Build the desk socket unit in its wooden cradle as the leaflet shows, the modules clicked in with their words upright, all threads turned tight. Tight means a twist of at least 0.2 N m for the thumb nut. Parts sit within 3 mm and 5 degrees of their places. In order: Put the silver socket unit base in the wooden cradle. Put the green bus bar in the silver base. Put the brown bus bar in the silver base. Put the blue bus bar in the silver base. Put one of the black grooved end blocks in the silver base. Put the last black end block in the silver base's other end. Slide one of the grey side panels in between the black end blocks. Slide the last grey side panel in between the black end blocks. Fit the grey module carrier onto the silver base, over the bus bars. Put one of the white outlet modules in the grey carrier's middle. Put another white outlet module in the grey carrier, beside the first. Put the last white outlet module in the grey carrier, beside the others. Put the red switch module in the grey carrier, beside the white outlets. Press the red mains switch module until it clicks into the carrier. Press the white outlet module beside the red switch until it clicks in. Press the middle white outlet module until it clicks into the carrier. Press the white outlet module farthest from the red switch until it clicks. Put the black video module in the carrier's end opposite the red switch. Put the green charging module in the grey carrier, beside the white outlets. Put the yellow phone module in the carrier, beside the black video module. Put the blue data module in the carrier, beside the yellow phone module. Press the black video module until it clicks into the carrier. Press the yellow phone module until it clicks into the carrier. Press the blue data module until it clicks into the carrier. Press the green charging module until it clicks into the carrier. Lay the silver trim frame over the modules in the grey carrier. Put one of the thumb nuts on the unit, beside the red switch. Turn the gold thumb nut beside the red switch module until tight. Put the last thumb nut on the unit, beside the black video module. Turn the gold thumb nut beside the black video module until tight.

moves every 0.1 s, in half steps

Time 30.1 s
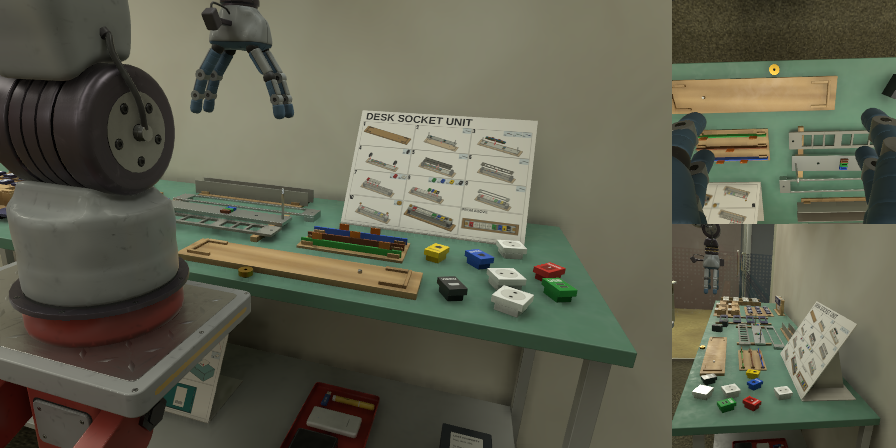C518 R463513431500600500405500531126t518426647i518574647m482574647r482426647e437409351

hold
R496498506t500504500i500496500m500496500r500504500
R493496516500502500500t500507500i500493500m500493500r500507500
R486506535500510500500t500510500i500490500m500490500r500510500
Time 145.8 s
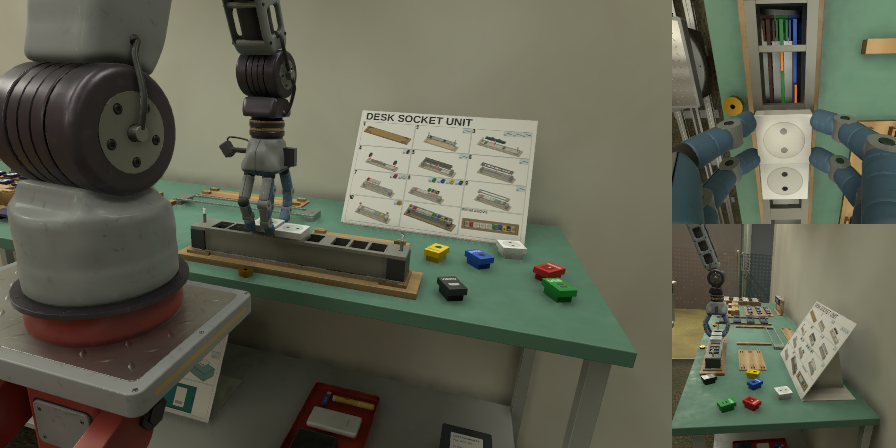C518 R472562435500600500530500595043t518471646i518529646m482529646r482471646e454416394

R498512500
hold
hold
R500500500
hold
hold
hold
R500500500
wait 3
Rt500512497m500482496r500518495
Rt500506498i500491498m500491498r500509498
R498502500t500499500i500500501m500500501r500500501
Ri500501500m500501500r500499500
hold
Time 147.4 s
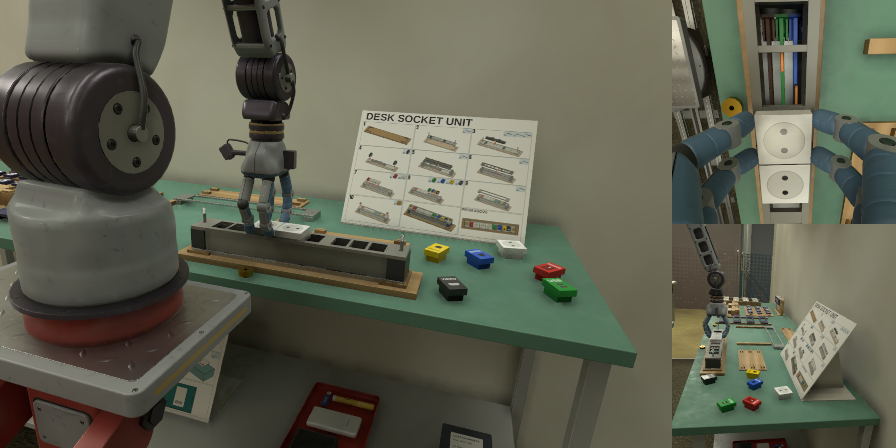C518 R472563435500600500530500595046t518469646i518531646m482531646r482469646e455417395

R500502500t500499500i500500499m500501499r500500499
Rt500498500i500501500m500501500r500499500
Rt500494500i500505500m500505500r500494500
Ri500506500r500493500
Ri500505500r500495500
hold
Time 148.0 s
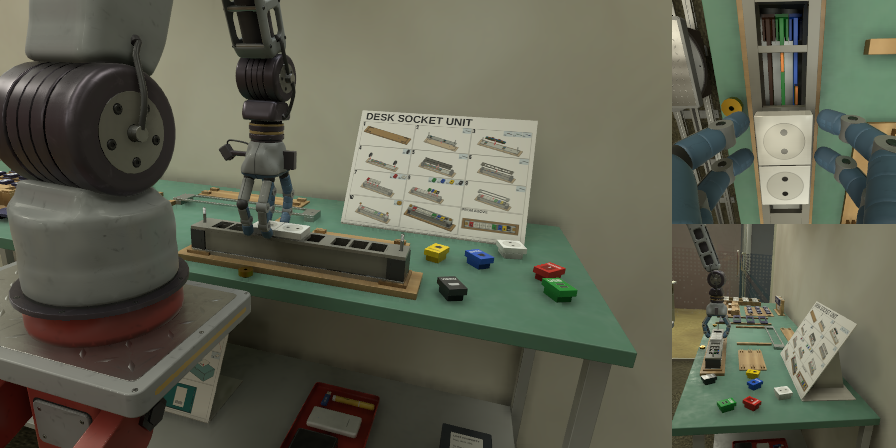C518 R472563435500600500530500595057t518463646i518536646m482536646r482463646e455417395

hold
hold
R500490500
R502472500
R522462505500504500500
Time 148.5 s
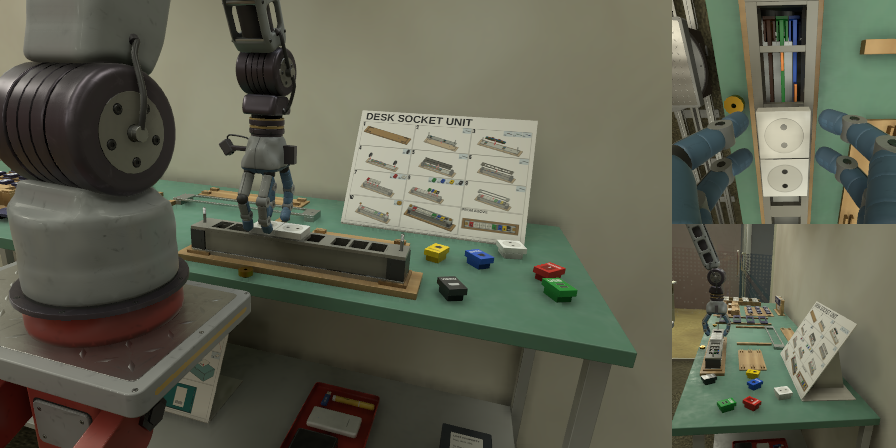C518 R472561435500600500530500595058t518463646i518537646m482536646r482463646e454416393

R551462509500508500500
R583476515500518500500
R607490520500528498500
R626506523500538500500
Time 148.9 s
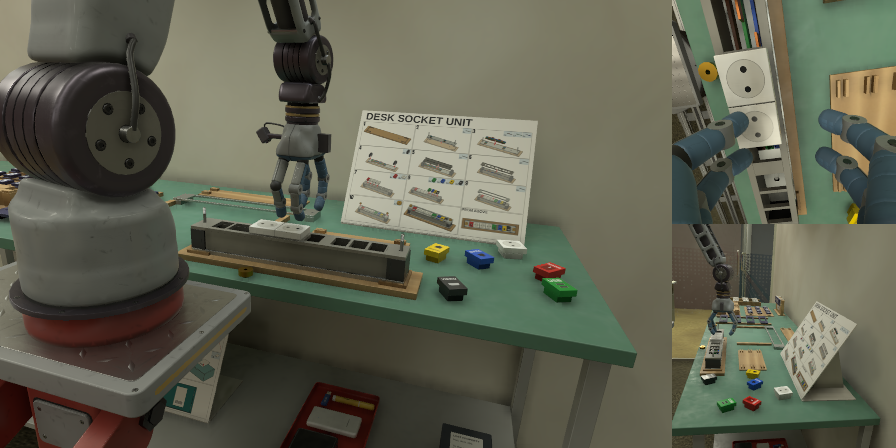C518 R490555438500600500544500590058t518463646i518537646m482536646r482463646e459416391

R630510523500544500500
R632512522500546500500
R632512524500548498500
R632512524500548498500
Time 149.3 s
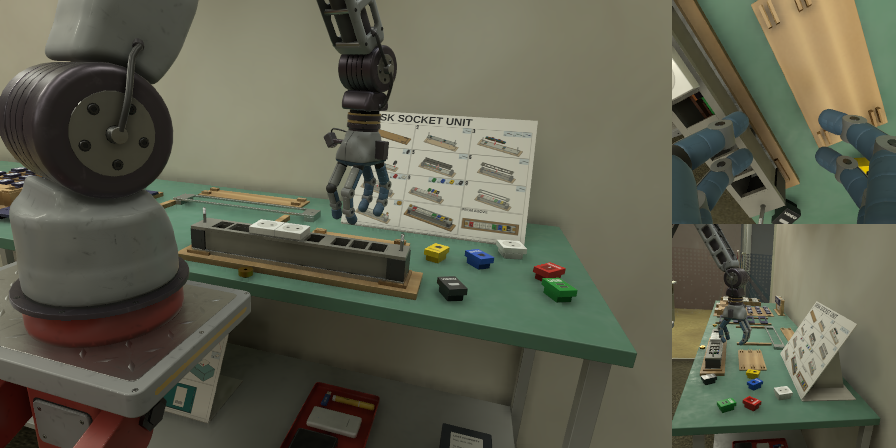C518 R517558443499600500571501571058t518463646i518537646m482536646r482463646e474423398

R630510525500548498500
R632512524500548498500
R632512524500548498500
R630512525500548498500
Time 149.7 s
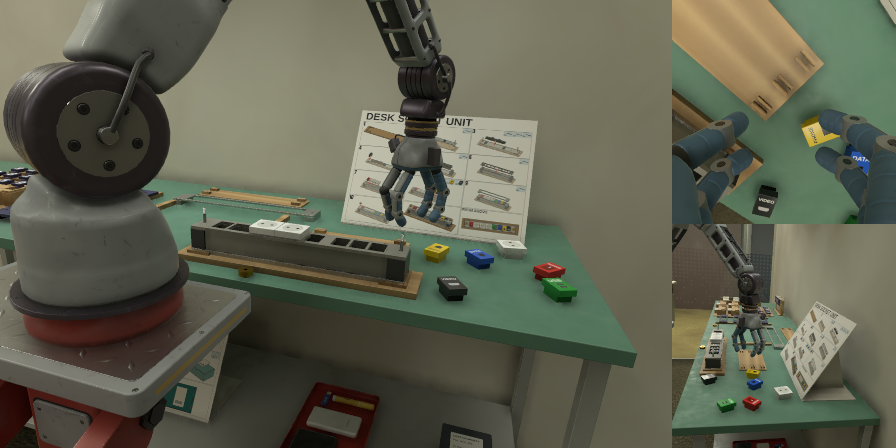C518 R540560448499600500588501547058t518463646i518537646m482536646r482463646e489433403

R630510523500548498500
R632512522500548500500
R632512524500548500500
R628512525502544498500
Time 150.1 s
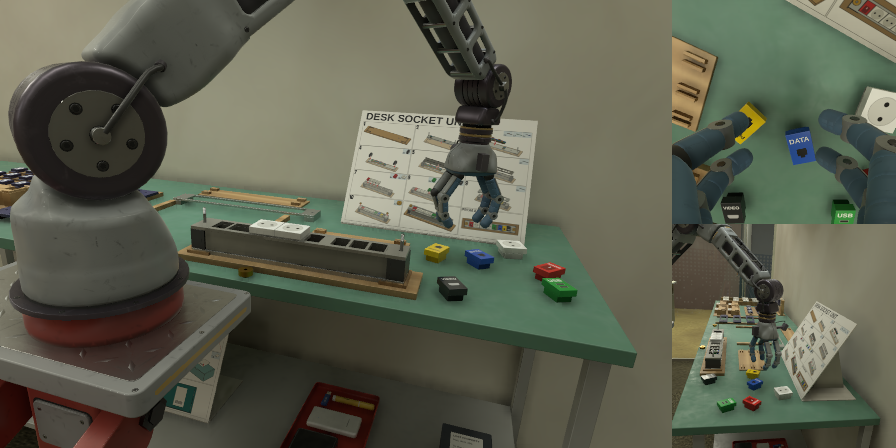C518 R567562453498600500599502515058t518463646i518537646m482536646r482463646e504447407

R626512523502538498500
R613516522500528498500
R597522518500518498500
R569524514
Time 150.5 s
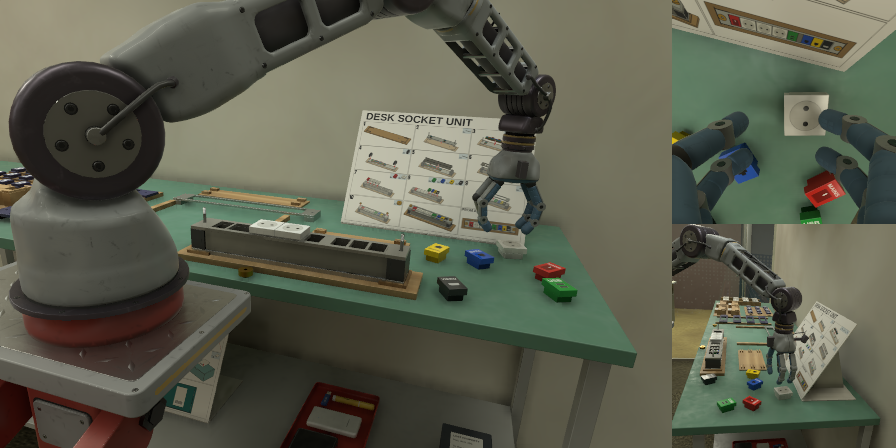C518 R589565457499600500600501494058t518463646i518537646m482536646r482463646e517466410

R545528507
R520522505
R508512504
hold
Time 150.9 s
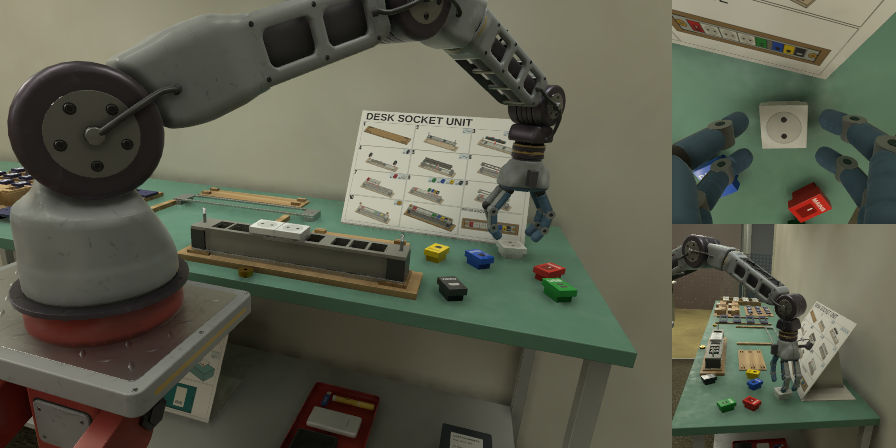C518 R596569459500600500600500493058t518463646i518537646m482536646r482463646e521474411

hold
hold
R500514500500502500500
R500526500
R500532500
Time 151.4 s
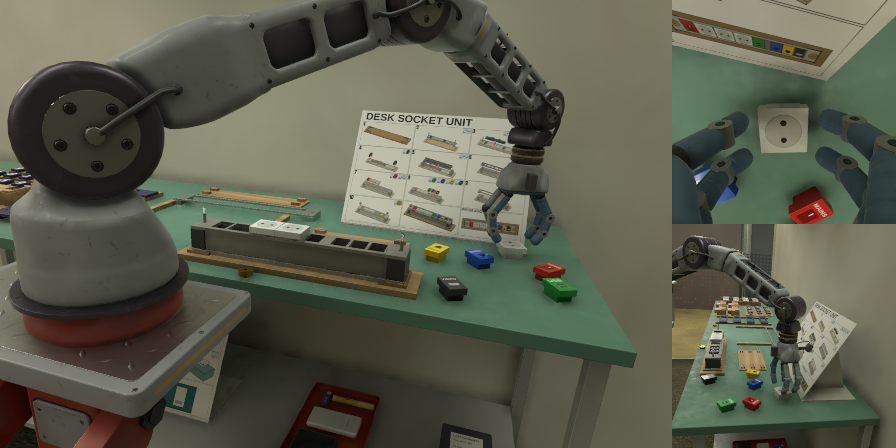C518 R596572459500600500600500492058t518463646i518537646m482536646r482463646e522475411

R500524500
R500516500
hold
hold
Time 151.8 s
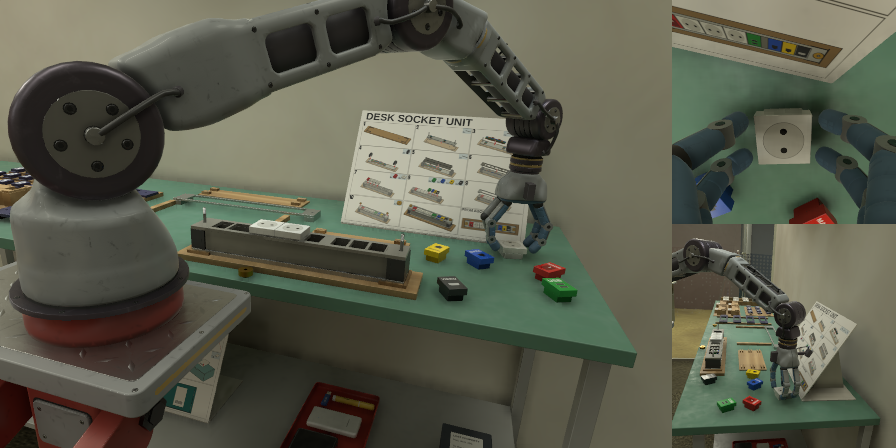C518 R596575459500600500600500492058t518463646i518537646m482536646r482463646e522477412

hold
Rt500503501i500497501m500497501r500503501
Rt500504501i500495501m500495501r500505501
Rt500505500r500505500
Rt500505500i500495500m500495500r500505500
Rt500505500i500494500m500495500r500505500
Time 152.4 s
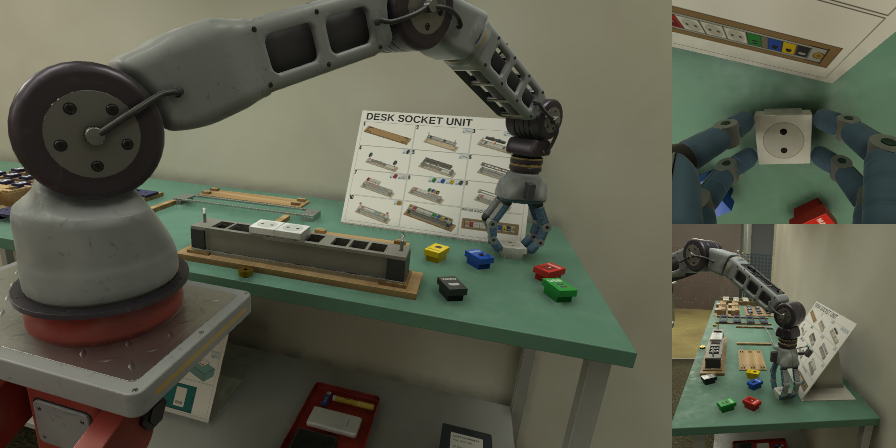C518 R596575459500600500600500492049t518468647i518532647m482532647r482468647e522477412

Rt500505500i500494500m500494500r500505500
Rt500501499i500498499m500498499r500502499
Rt500506498i500491497m500490497r500509497
Rt500512497i500483495m500483495r500517495
Rt500515496i500479494m500479494r500521494
hold
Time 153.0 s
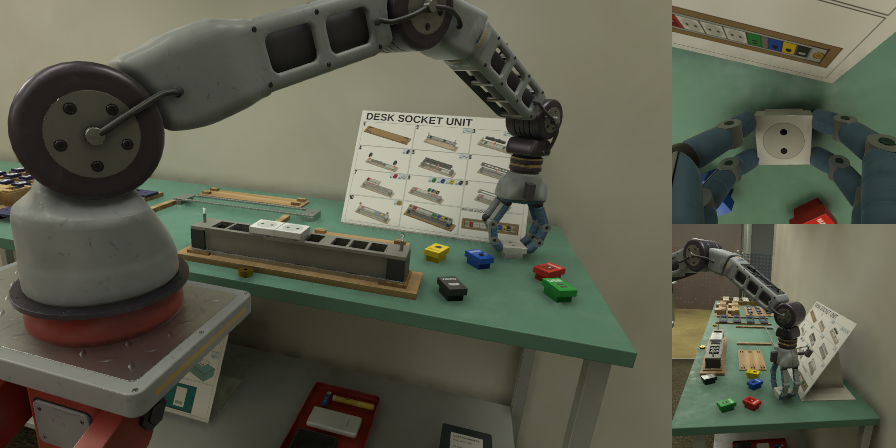C518 R596576459500600500600500492043t518471646i518529646m482529646r482470646e522477412

hold
R500490500
R498474500
R490452499500496500500
R476434497500488500500
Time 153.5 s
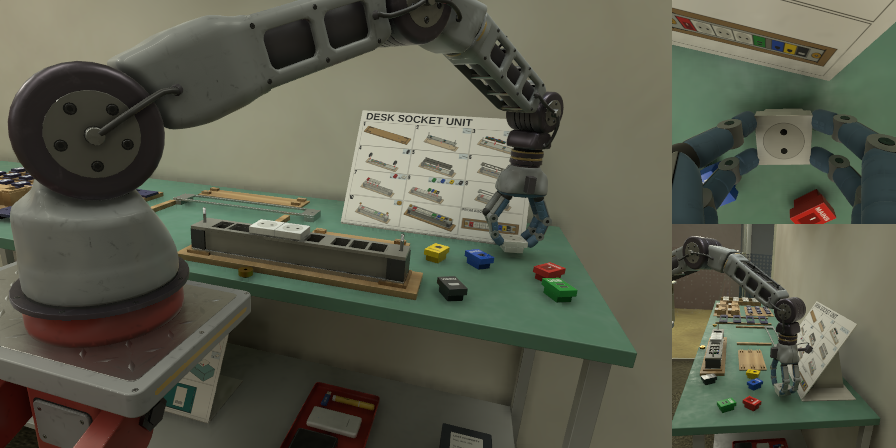C518 R595571458500600500600500493043t518471646i518529646m482529646r482470646e521473411

R448430493500480500500
R413440487500474500500
R385458483500468500500
R373476481500462500500
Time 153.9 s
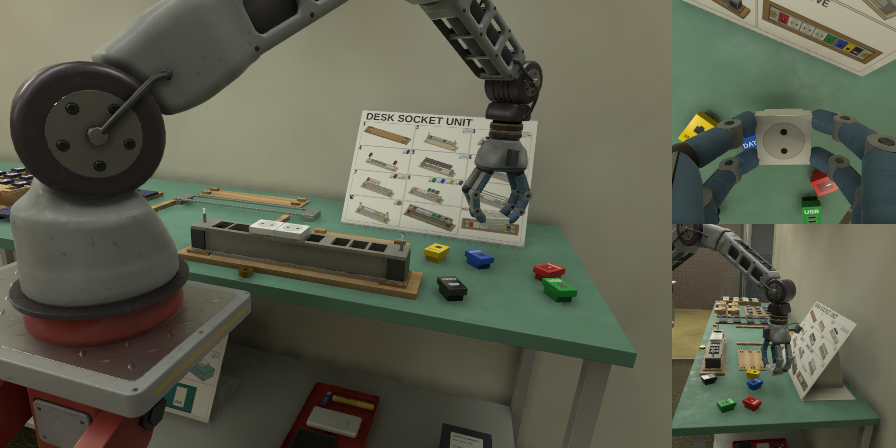C518 R579559456500600500599500510043t518471646i518529646m482529646r482470646e510454408

R367486484498458502500
R367490482498456502500
R367492482500456502500
R367492480500458502500
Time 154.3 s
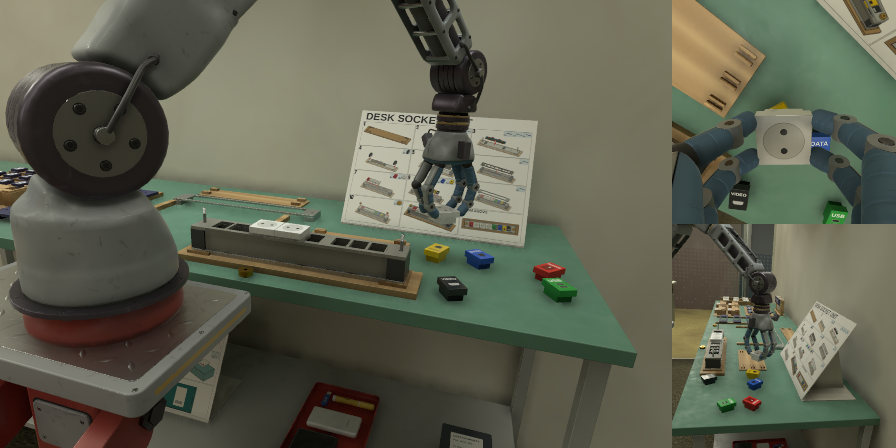C518 R552557452500600500592500540043t518471646i518529646m482529646r482470646e494437404

R367492482500458502500
R367490482498458500500
R367490482498456500500
R365490482500456502500
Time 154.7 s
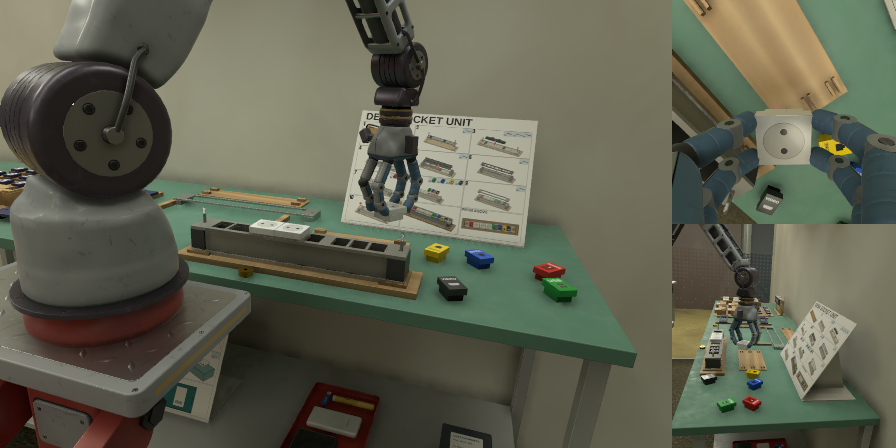C518 R525555448501600500576500565043t518471646i518529646m482529646r482470646e479426400

R367492482500458502500
R367492482500458502500
R367492482498458502500
R367490482498458502500
